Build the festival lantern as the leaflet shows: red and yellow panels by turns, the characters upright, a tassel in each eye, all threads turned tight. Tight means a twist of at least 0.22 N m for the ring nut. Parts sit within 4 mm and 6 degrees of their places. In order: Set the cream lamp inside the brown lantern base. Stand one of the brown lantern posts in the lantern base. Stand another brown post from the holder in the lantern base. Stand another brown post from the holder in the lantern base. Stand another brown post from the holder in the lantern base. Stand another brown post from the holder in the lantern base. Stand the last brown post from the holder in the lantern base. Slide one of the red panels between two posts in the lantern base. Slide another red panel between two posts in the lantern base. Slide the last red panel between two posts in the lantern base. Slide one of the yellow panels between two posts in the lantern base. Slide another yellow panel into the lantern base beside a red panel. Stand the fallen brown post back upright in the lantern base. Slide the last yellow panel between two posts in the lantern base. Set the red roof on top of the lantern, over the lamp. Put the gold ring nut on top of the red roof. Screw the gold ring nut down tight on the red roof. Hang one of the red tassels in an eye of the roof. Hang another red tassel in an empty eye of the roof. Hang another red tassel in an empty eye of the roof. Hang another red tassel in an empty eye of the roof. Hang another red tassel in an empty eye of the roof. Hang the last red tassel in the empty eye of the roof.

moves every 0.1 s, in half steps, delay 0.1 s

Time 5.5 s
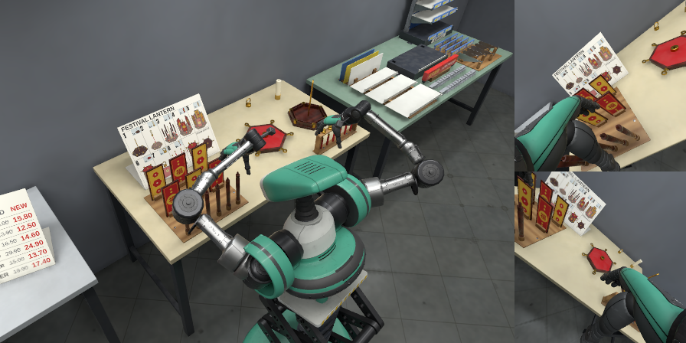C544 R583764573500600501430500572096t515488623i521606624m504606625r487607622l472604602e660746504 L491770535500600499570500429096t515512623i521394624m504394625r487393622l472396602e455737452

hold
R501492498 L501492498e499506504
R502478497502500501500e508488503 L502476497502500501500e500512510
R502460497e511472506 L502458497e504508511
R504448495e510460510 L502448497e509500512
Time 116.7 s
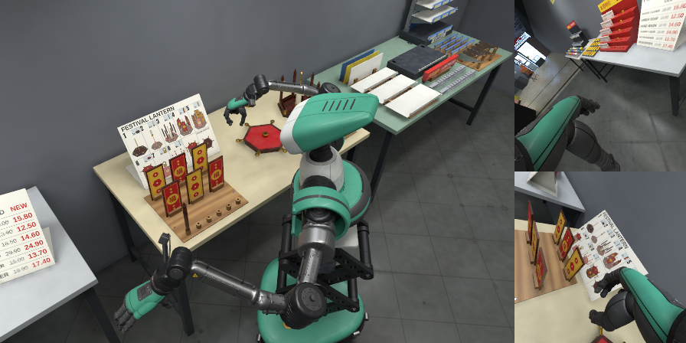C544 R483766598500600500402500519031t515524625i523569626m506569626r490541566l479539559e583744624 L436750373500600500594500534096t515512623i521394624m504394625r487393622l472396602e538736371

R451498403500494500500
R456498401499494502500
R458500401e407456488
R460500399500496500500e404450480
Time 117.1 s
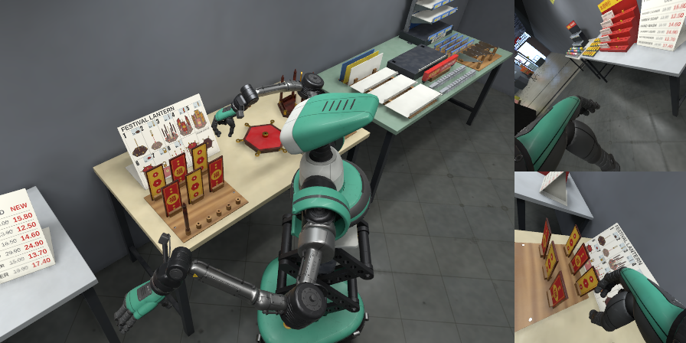C544 R472766577500600500401500515031t515524625i523569626m506569626r490541566l479539559e563735625 L436750373500600500594500534096t515512623i521394624m504394625r487393622l472396602e538736371

R460500399500494500500
R460504399500494500500
R460502399499496502500
R462502399499496502500e410466447
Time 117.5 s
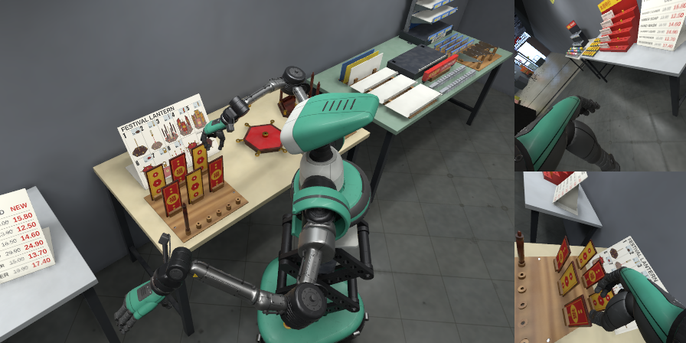C544 R463766556500600500401500511031t515524625i523569626m506569626r490541566l479539559e542725619 L436750373500600500594500534096t515512623i521394624m504394625r487393622l472396602e538736371

R462500399500494500500e414464438
R461502398500494500500
R461504398499494502500
R461504398
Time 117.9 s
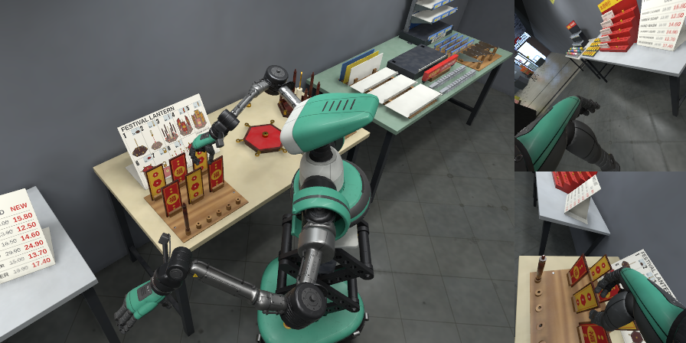C544 R454767534501600500400501507031t515524625i523569626m506569626r490541566l479539559e523718606 L437750373500600500594500534096t515512623i521394624m504394625r487393622l472396602e537736371

R461506398499496502500e434486415
R460508399502494501500
R461518401500494503500
R465530409499494502500
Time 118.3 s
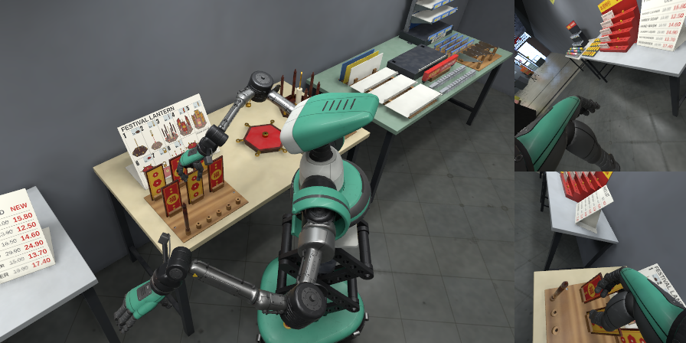C544 R446768512501600501400501504031t515524625i523569626m506569626r490541566l479539559e508716589 L436750373499600500594500534096t515512623i521394624m504394625r487393622l472396602e538736371

R474540433
R484542462e481514462
R493532487
R498516499
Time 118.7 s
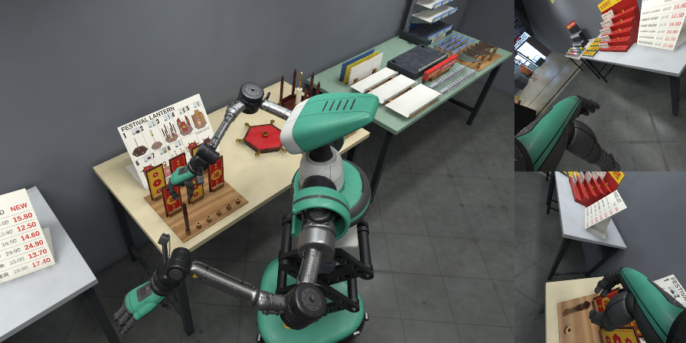C544 R440775497501600500400501501031t515524625i523570626m506569626r490541566l479539559e500719575 L436750372500600500594500534096t515512623i521394624m504394625r487393622l472396602e538736371

R500506503
hold
R500500500
hold
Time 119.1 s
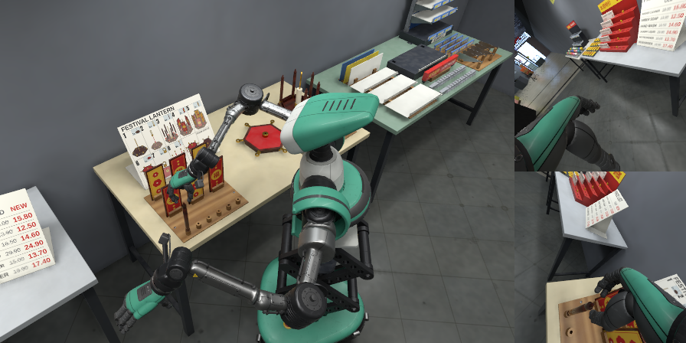C544 R440778497500600500400500501031t515524625i523569626m506569626r490541566l479539559e500720575 L436750373500600500594500534096t515512623i521394624m504394625r487393622l472396602e538736371

hold
hold
R503526502
R506554502t500505500i500496500m500496500
R504566501t500511500i500491500m500491500
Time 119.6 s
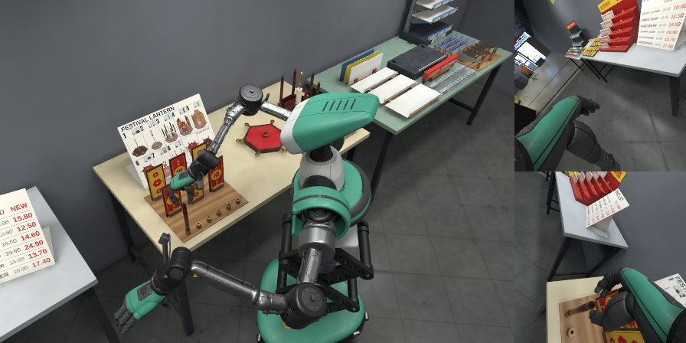C544 R440782497500600500400500501030t515524625i523569626m506569626r490541566l479539559e500721575 L437750372500600500594500534096t515512623i521394624m504394625r487393622l472396602e538736371

R502558501t500506499i500494499m500496499
R500534500t501507498i500496499m500496499r500500499l500500499
Rt500503500i500497500m500497500r500500501l500500501e500498497
R502500501t500503500i500497500m500496500l500500501
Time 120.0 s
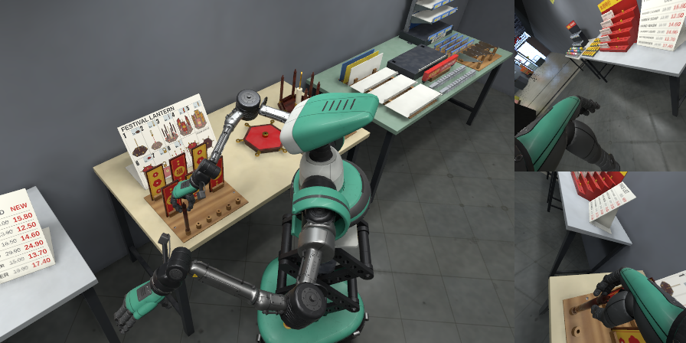C544 R440792497500600500400500501013t515533624i523562625m506562625r490541565l479539559e499727575 L436750373500600500594500534096t515512623i521394624m504394625r487393622l472396602e538736371

Rt500498500i500496500m500495500
Rt500503499i500499500m500499499r500500499l500500499
Rt500506498r500500497l500500497
R500494500i500499499m500499499
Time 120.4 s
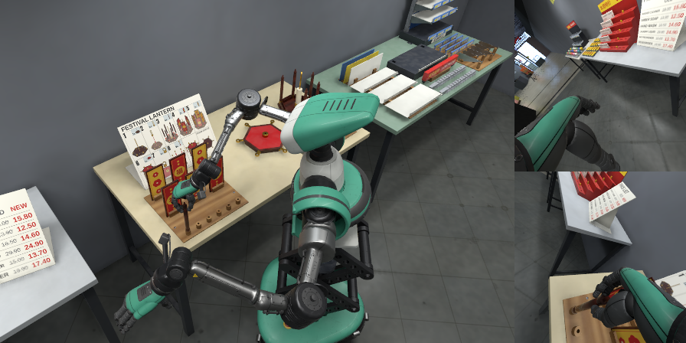C544 R440792497500600500400500501011t515533624i524559625m506560625r490541566l479539560e499726575 L436750373500600500594500534096t515512623i521394624m504394625r487393622l472396602e538736371

R500472500r500500497l501500497
R500446503m500497499r500500497
R511436519500502500500l500501498
R523436539500504500500r499501498
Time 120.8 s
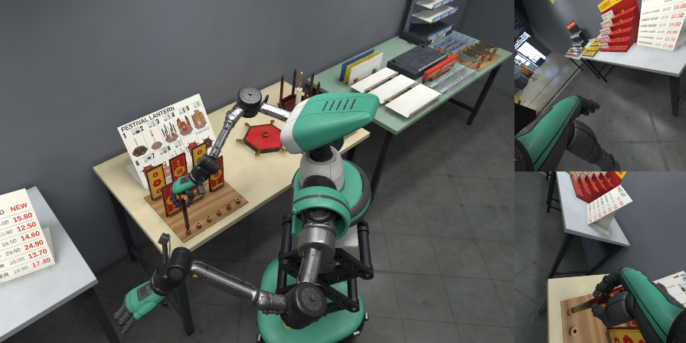C544 R440784497500600500400500501010t515535624i524560625m506560625r491541562l479539556e499724575 L436750372500600500594500534096t515512623i521394624m504394625r487393622l472396602e538736371

R535438563500506500500e532466556
R543440577500508500500e545466569
R549446587501510498500e551474574
R550452588501510498500e556486575
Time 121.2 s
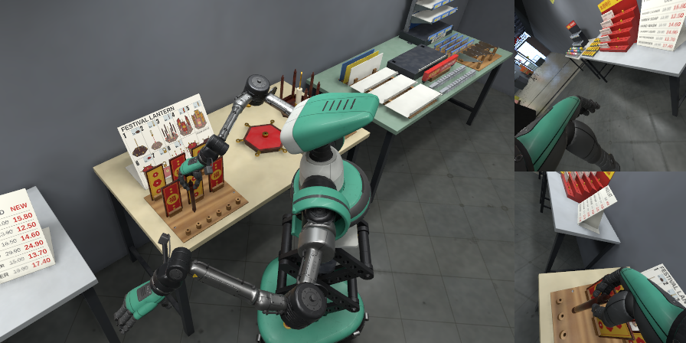C544 R448772511499600500400499506010t515535624i524560625m506560625r490541560l478540555e506717587 L436750373500600500594500534096t515512623i521394624m504394625r487393622l472396602e538736371

R552454589501510498500e565488576
R551458591501508498500
R549456592501508498500
R552460592500510497500
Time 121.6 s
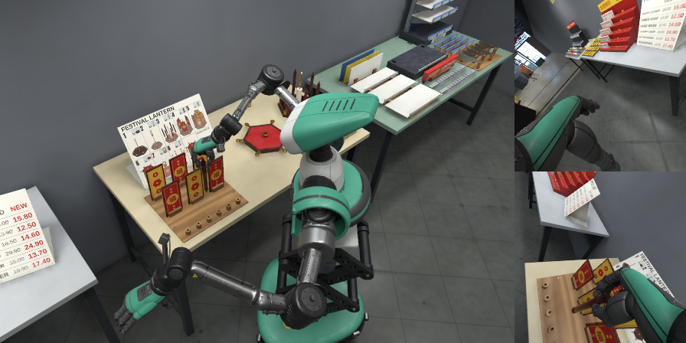C544 R459762530499600500401499513010t515535624i524560625m506560625r490541560l478540555e520715603 L436750372500600500594500534096t515512623i521394624m504394625r487393622l472396602e538736371

R552460592500510497500
R549460592501508498500
R547460596501508498500e588524549
R546464597501508498500e591528543
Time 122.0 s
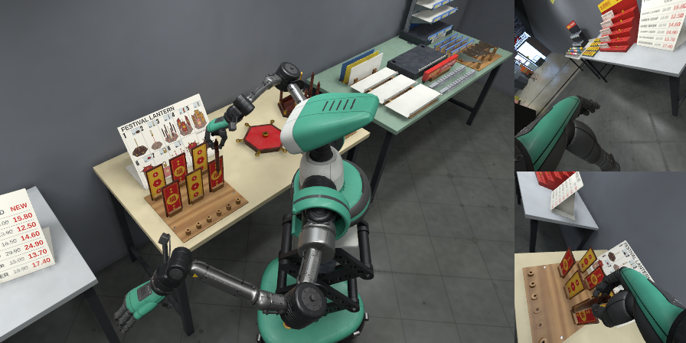C544 R470754549499600500402500519010t515535624i524560625m506560625r490541560l478540555e537719616 L436750373500600500594500534096t515512623i521394624m504394625r487393622l472396602e538736371

R542470599500510500500e587538535
R539474602500510500500e583544527
R537484605501508498500e582550522
R534490606501508498500
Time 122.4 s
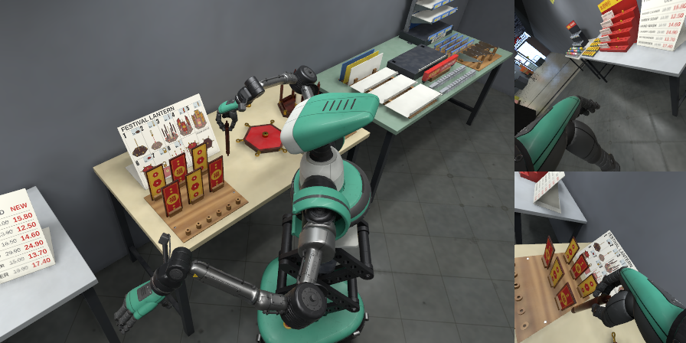C544 R478748568499600499403499526010t515535624i524560625m506560625r490541560l478540555e556727624 L436750373500600500594500534096t515512623i521394624m504394625r487393622l472396602e538736371

R537500605501510498500
R539508602500510500500
R543512600500508500500t501504500m500497499r500500499l501500499e577558492
R547514598503508500500e573560489
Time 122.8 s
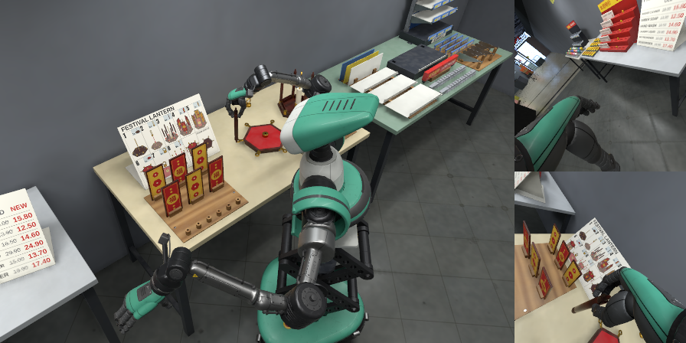C544 R487748593500600499405500533010t515535624i524560625m506560625r490541560l478540555e573738625 L436750373500600500594500534096t515512623i521394624m504394625r487393622l472396602e538736371

R550518598503510500500e565558482
R551518596500510500500
R551520596500510500500
R551520596500508500500
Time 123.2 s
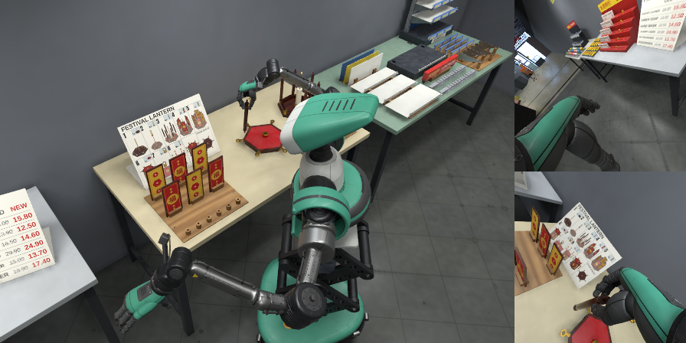C544 R498752614500600499408500539010t516535625i524560625m506560625r490541560l479540554e588750621 L436750373500600500594500534096t515512623i521394624m504394625r487393622l472396602e538736371

R551520596501508498500e543534475
R551520596501510498500e537534476
R551522596502510501500e533530475
R551522596502510501500e527522478
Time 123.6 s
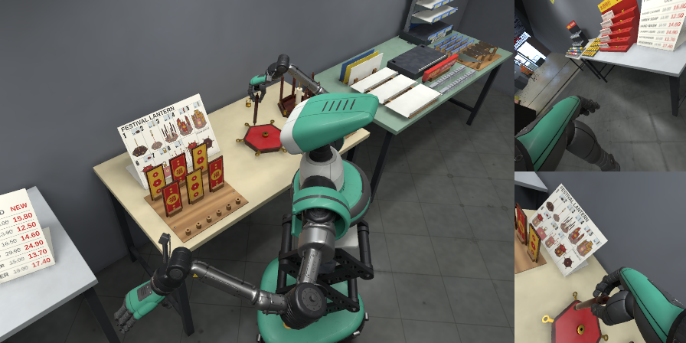C544 R510757634500600499411500545010t516535625i524560625m506560625r490541560l479540554e598758616 L436750373500600500594500534096t515512623i521394624m504394625r487393622l472396602e538736371

R553522595501510498500e521516483
R551520596501510498500e514510488
R551520596502508501500e513506490
R553522598502508501500e512504491
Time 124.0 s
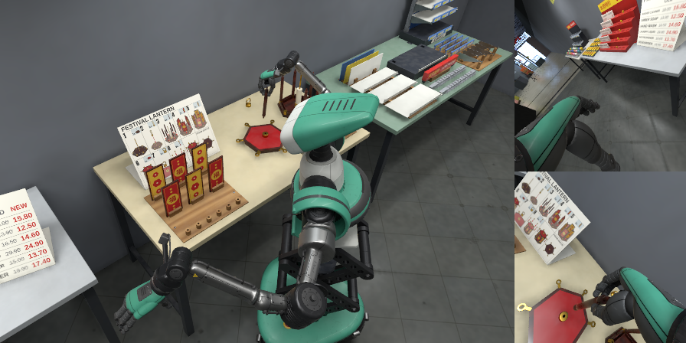C544 R521762654500600499414500551010t516535625i524560625m506560625r490541560l479540554e603762612 L436750373500600500594500534096t515512623i521394624m504394625r487393622l472396602e538736371

R553520598502510501500e504498498
R553520598501510498500e498496503
R551522596501510498500e492494507
R551524596503510500500e491492508
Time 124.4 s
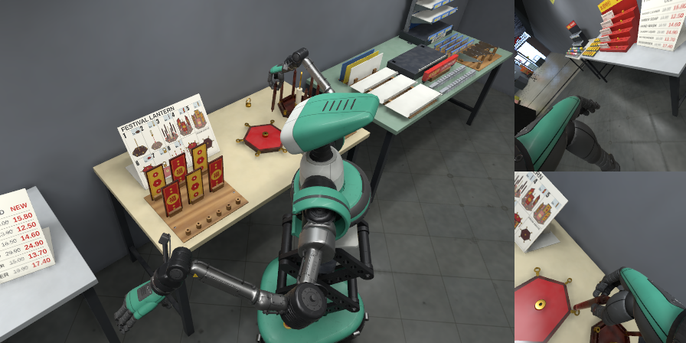C544 R533766675500600499417501556010t516535625i524560625m506560625r490541560l479540554e604762612 L437750373500600500594500534096t515512623i521394624m504394625r487393622l472396602e538736371

R551524596502510501500t500505498e484488513
R551530594502510501500
R546538590503510500500
R542550582503510500500
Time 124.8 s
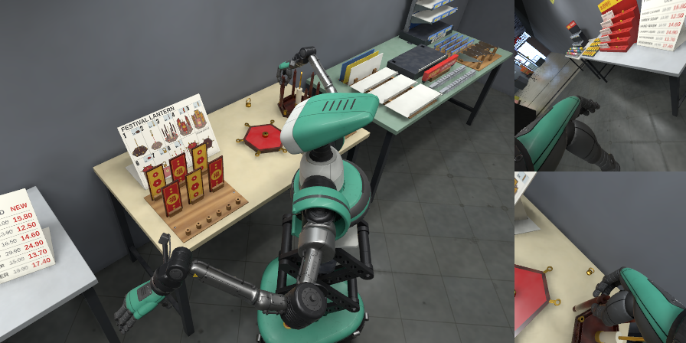C544 R544773694499600499421500562010t516535624i524560625m506560625r490541560l479540554e601759614 L436750373500600500594500534096t515512623i521394624m504394625r487393622l472396602e538736371

R528554558
R514552531503504500500
R504536511
R502518501
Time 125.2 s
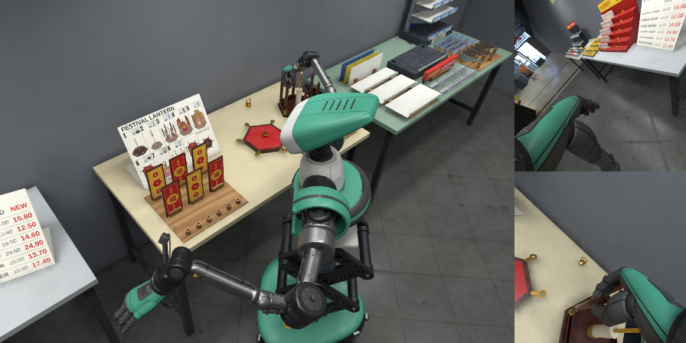C544 R550784705500600500424500565010t516535624i524560625m506560625r490541560l479540554e598758616 L436750373500600500594500534096t515512623i521394624m504394625r487393622l472396602e538736371

R498506499
hold
hold
hold
hold
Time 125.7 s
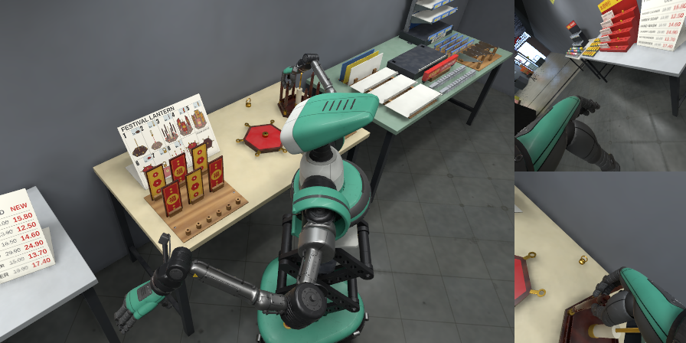C544 R550786705500600500424500565010t516535624i524560625m506560625r490541560l479540554e599759615 L436750373500600500594500534096t515512623i521394624m504394625r487393622l472396602e538736371

R503498500
R504498498
R504498498t499504499
hold
hold
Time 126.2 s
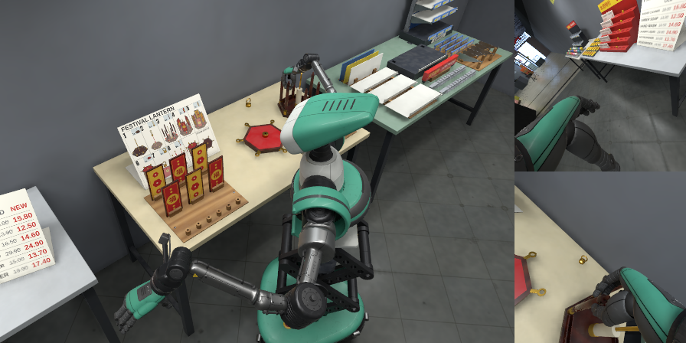C544 R550785705500600500424500565010t516535624i524560625m506560625r490541560l479540554e599759615 L436750373500600500594500534096t515512623i521394624m504394625r487393622l472396602e538736371

hold
hold
R503506500
R503514500
R503518500
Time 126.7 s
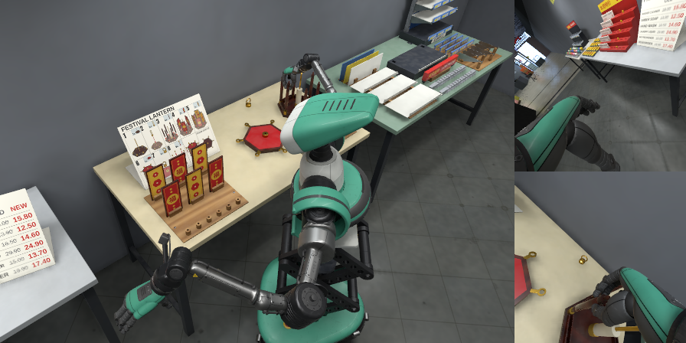C544 R551786705500600500424500565010t515535624i524560625m506560625r490541560l479540554e599759615 L436750373500600500594500534096t515512623i521394624m504394625r487393622l472396602e538736371

R500518500
R500512500e496510499
R500506500
hold
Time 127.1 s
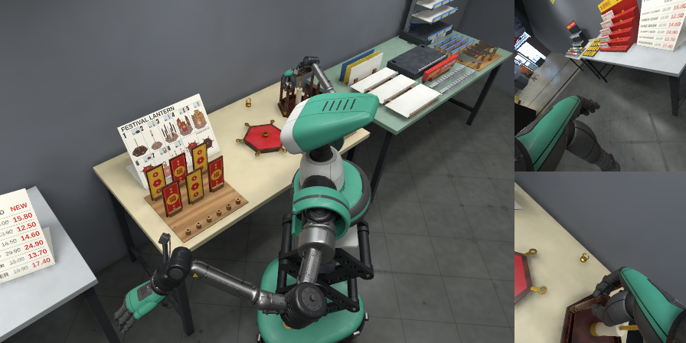C544 R551789705500600500424500565010t515535624i524560625m506560625r490541560l479540554e599761615 L436750373500600500594500534096t515512623i521394624m504394625r487393622l472396602e538736371

hold
R500500500
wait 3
R497500500
R494502501
R494504501
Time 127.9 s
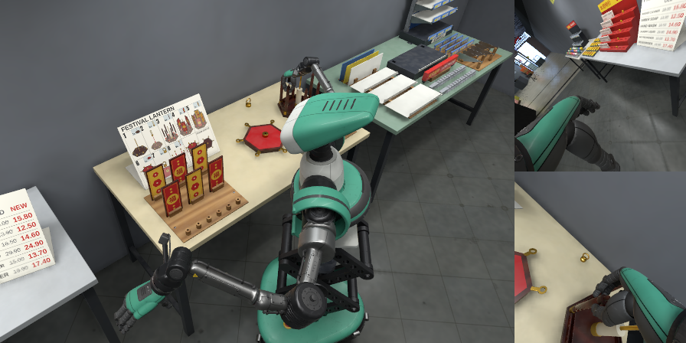C544 R551790705500600500424500565010t515535624i524560625m506560625r490541560l479540554e599761614 L436750373500600500594500534096t515512623i521394624m504394625r487393622l472396602e538736371

R497506500t500504499i500499500m500498499
Rt500501500m500499500
R500500500t500499500i500501500m500501500
Rt500499500m500501500
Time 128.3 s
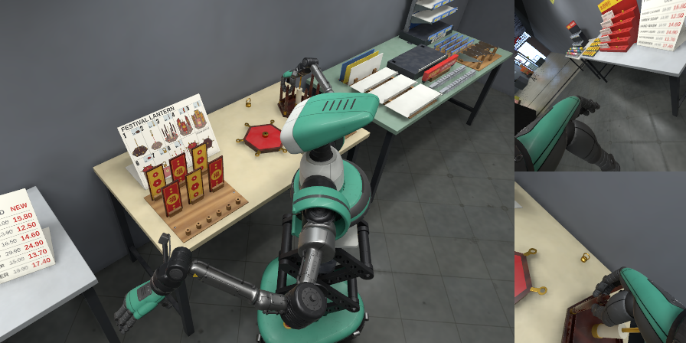C544 R550791705500600500424500565011t515534624i524560625m506560625r490541560l479540554e599761615 L436750373500600500594500534096t515512623i521394624m504394625r487393622l472396602e538736371

Rt500498500i500502500m500502500
Rt500497500i500503500m500503500
Rt500494500i500506500m500506500r500500501l500500501
Rt500493500i500507500m500506500r500499503l500500502
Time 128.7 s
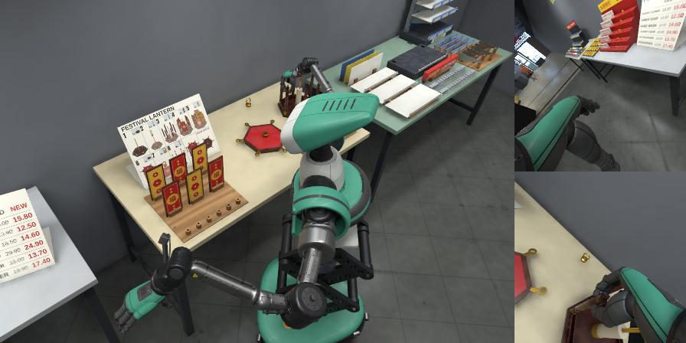C544 R550791705500600500424500565015t515532624i524562625m506563625r490541560l479540554e599761615 L436750373500600500594500534096t515512623i521394624m504394625r487393622l472396602e538736371

Rt500494500r500498503
Rm500502500r500499503l500500502
Rr500500502
Rr500500502l500500502
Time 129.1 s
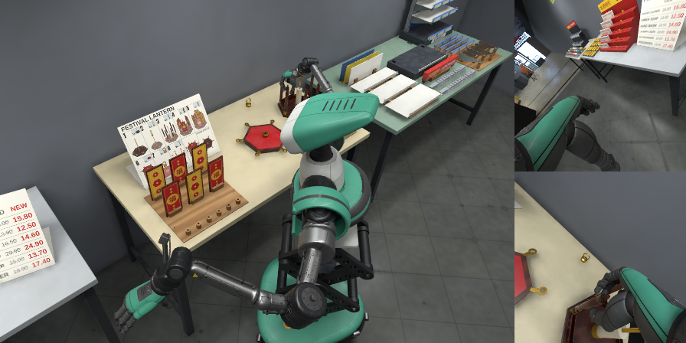C544 R550791705500600500424500565028t515525624i524569625m506569625r490540563l478540556e599761615 L436750373500600500594500534096t515512623i521394624m504394625r487393622l472396602e538736371

Rr500500502
hold
Rl501500501
R500498500
R500492500l500499501
R500464500l500499501
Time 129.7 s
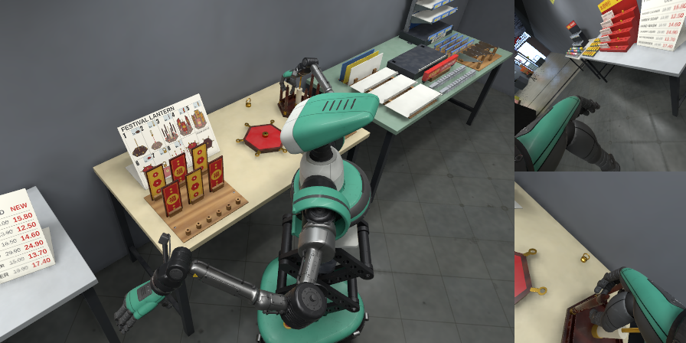C544 R550791705500600500424500565029t515524624i524569625m506569625r490540566l479540559e599761615 L436750373500600500594500534096t515512623i521394624m504394625r487393622l472396602e538736371

R497436495t500503500i500498500m500497500
R478434470t500502500i499500500m500499500
R457450441t500505499i499498500m500497499r500501498l500500498
R442472419499502502500t500502500i500497500m500498500r500501500l501500500e522522482
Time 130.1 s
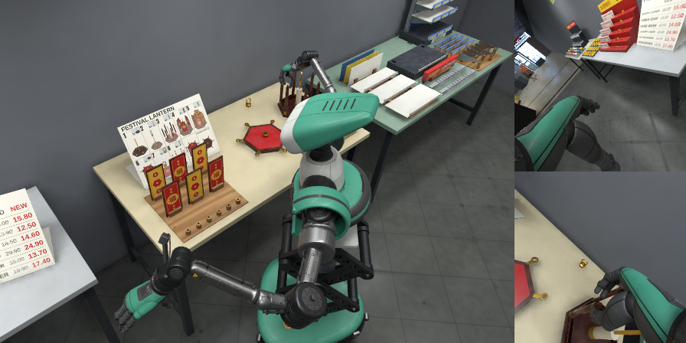C544 R547779701500600501424499565026t515527624i524568625m506567625r490540566l479539560e599758615 L436750373500600500594500534096t515512623i521394624m504394625r487393622l472396602e538736371

R434486410t500503500i500499500m500498500l501500500e522526479
R432494406499502502500t500500501i500499500l500500501e519520482
R433498404t500502500i500499500m500499500e517512485
R434498402497502500500t500504499i500497500m500497499r500500498l500500498e511510489
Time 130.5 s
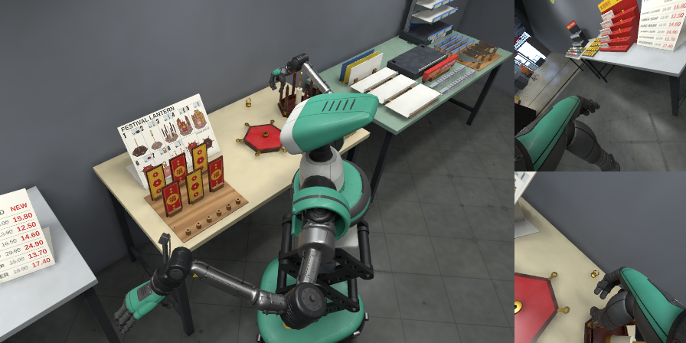C544 R535776685499600501425499566022t515529624i523566625m506565625r490541565l479539559e604763611 L436750373500600500594500534096t515512623i521394624m504394625r487393622l472396602e538736371

R434498402t500499500i500499500m500499500r500500501l501500500e504504495
R434496402499502502500t500498500m500501500l500500501e498504499
R436496404l500500501e495500503
R436498404500502500500e490494510
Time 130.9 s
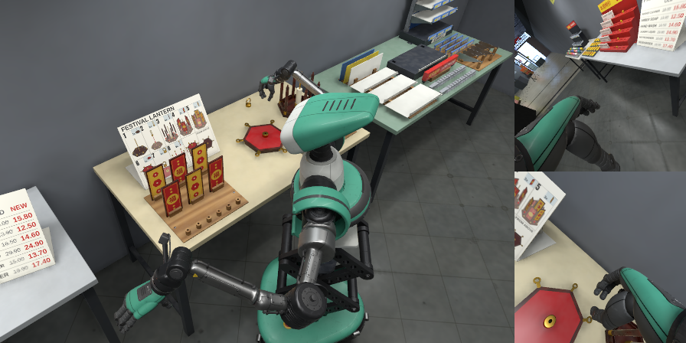C544 R520775665499600501426498568020t515530624i523565625m506564625r490540566l479539559e605764610 L436750373500600500594500534096t515512623i521394624m504394625r487393622l472396602e538736371

R436498404e482486516
R436496404e473482522
R436496404497502500500e466478527
R436496406e458472531
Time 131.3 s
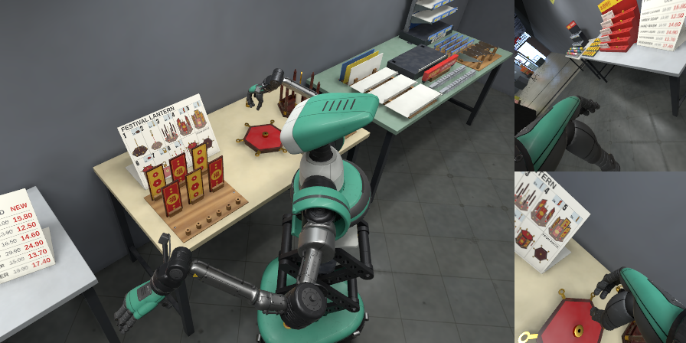C544 R506775645499600502427498568021t515529624i524565625m506565625r490541566l479539560e602762613 L436750373500600500594500534096t515512623i521394624m504394625r487393622l472396602e538736371

R436498406500502500500e451468533
R437496405500502500500
R437496405
R437498405499502502500
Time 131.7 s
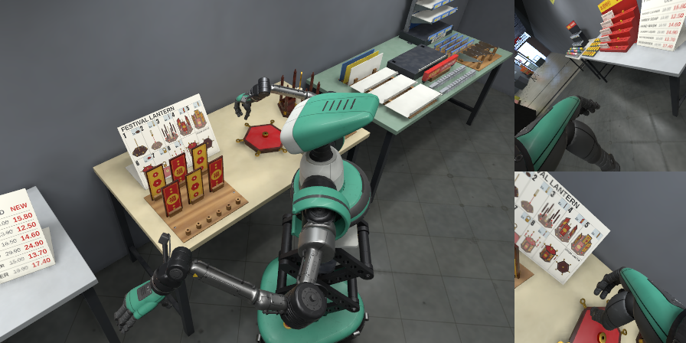C544 R491774622498600502428497570021t515529624i524565625m506565625r490541566l479539560e591754620 L436750373500600500594500534096t515512623i521394624m504394625r487393622l472396602e538736371

R436496406499504502500
R436496406
R436498406500502500500
R436496406500502500500
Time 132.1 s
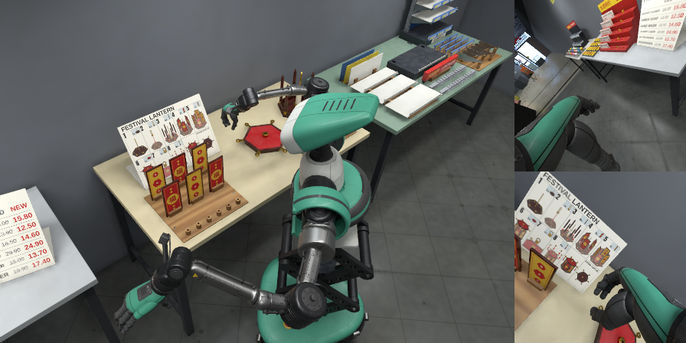C544 R477774602498600502430497571021t515529624i524565625m506565625r490541566l479539560e572741625 L436750373500600500594500534096t515512623i521394624m504394625r487393622l472396602e538736371

R436496406500502500500e386428479
R436494406502502501500
R436494406502502501500
R436496406500502500500
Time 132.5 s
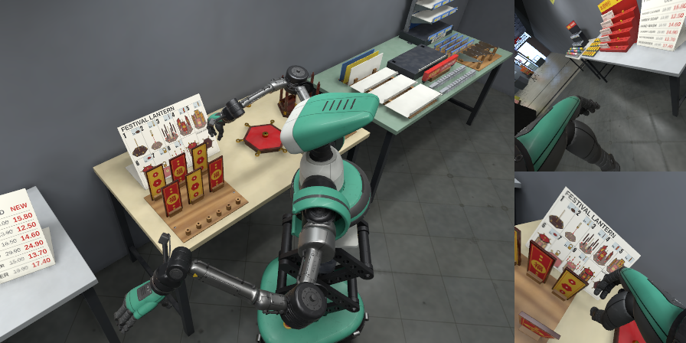C544 R462773582498600503431496572021t515529624i524565625m506565625r490541566l479539560e548726622 L436750373500600500594500534096t515512623i521394624m504394625r487393622l472396602e538736371

R436496406499502502500e400460436
R436496406500502503500e408464430
R436496406e411472419
R435494405502502501500e417480414
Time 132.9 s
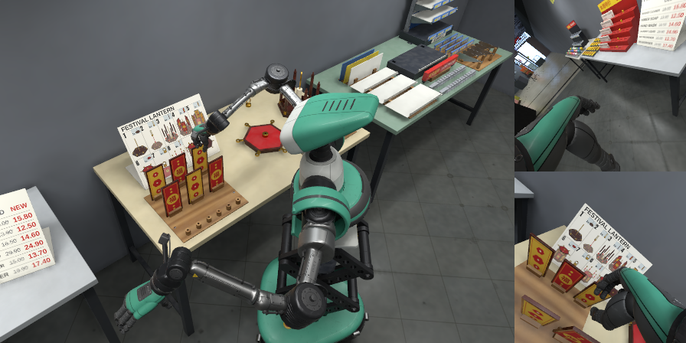C544 R448772562497600504432495573021t515529624i524565625m506565625r490541566l479539560e526717609 L436750373500600500594500534096t515512623i521394624m504394625r487393622l472396602e538736371

R435498405e424492412
R435500405500502503500e432498408
R433502407e440502405
R435510408500502503500
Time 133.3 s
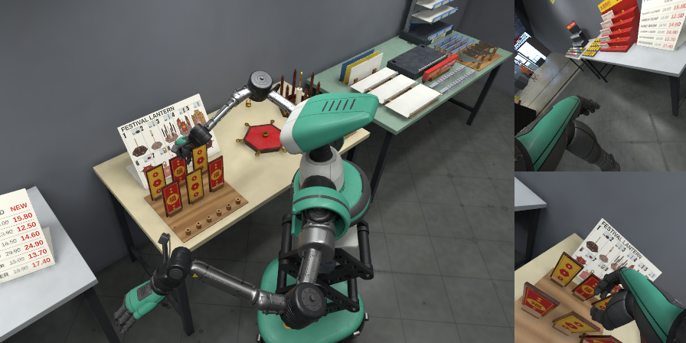C544 R436772544497600504433495574021t515529624i524565625m506565625r490541566l479539560e509714590 L436750373500600500594500534096t515512623i521394624m504394625r487393622l472396602e538736371

R440518412
R454532433
R469538458
R485532480500502503500
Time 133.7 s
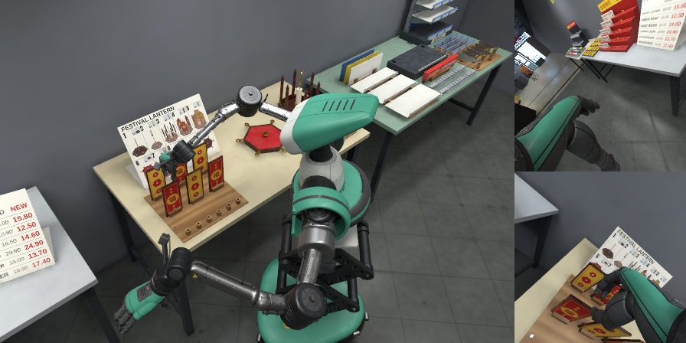C544 R423777525497600504434495575021t515529624i524565625m506565625r490541566l479539560e499719570 L436750372500600500594500534096t515512623i521394624m504394625r487393622l472396602e538736371

R495518496
hold
hold
R500500500
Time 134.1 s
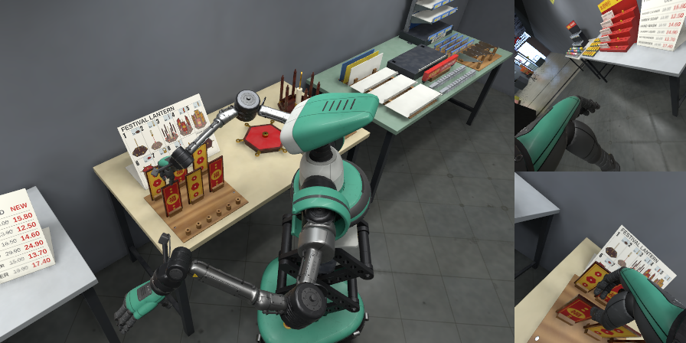C544 R422781524496600505435494576021t515529624i524565625m506565625r490541566l479539560e497722566 L436750373500600500594500534096t515512623i521394624m504394625r487393622l472396602e538736371

hold
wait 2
R500516503
R500534503e499510502
R500544503e497516500
